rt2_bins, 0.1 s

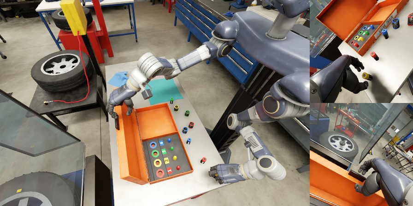R 659 35 337, 11 9 -99, 99 -4 10, 37, tips 15 21 125, 24 73 125, 6 73 125, -10 40 66, -21 39 60. L 270 315 60, 0 0 -100, -94 34 0, 38, tips 15 -20 124, 23 -73 125, 6 -74 125, -10 -40 66, -21 -39 59. Base. Camera 609 397 817, -16 -61 -77, -97 26 -1

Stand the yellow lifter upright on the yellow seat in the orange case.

0 121 124 129 123 125 128 151 128 128 128 128 128 128 128 128 128 128 128 128 128 128 128 128 128 125 128 128 128 153 128 128 128 128 128 128 128 128 128 128 128 128 128 128 128 128 128 128
